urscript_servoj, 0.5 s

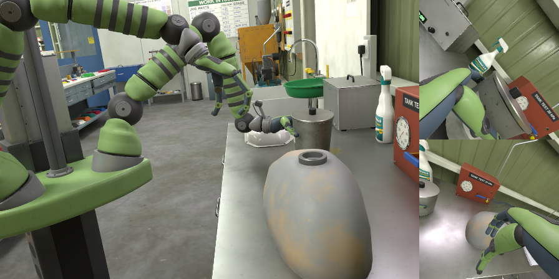R joints -55 45 3 82 -48 43 62, 505 309 1130, 2 6 -100, 92 39 4, 65, tips 15 1 145, 23 81 144, 6 81 144. L joints 54 30 -11 122 143 73 -92, 500 679 979, 98 -17 -14, -18 -98 0, 118, tips 13 24 142, 22 -113 143, 5 -113 143. Torso joints 481. Camera 1218 -343 1331, -75 61 -28, 65 75 -11
servoj([-0.9520, 0.7852, 0.0594, 1.4302, -0.8420, 0.7544, 1.0788]) # right
rq_move(115) # right
set_thumb([0.015, 0.001, 0.145]) # right
set_index([0.023, 0.081, 0.144]) # right
set_middle([0.006, 0.081, 0.144]) # right
servoj([0.9429, 0.5178, -0.1879, 2.1380, 2.4954, 1.2811, -1.5991]) # left
rq_move(0) # left
set_thumb([0.013, 0.024, 0.142]) # left
set_index([0.022, -0.113, 0.143]) # left
set_middle([0.005, -0.113, 0.143]) # left
set_torso([0.481])

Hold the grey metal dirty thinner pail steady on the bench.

servoj([-1.0388, 1.0118, 0.1538, 1.1243, -0.8081, 0.7938, 0.9666]) # right
rq_move(113) # right
set_index([0.023, 0.080, 0.144]) # right
servoj([1.0436, 0.4563, -0.2372, 2.3821, 2.2428, 1.4678, -1.6759]) # left
rq_move(26) # left
set_thumb([0.017, 0.006, 0.146]) # left
set_index([0.021, -0.085, 0.146]) # left
set_middle([0.006, -0.095, 0.144]) # left
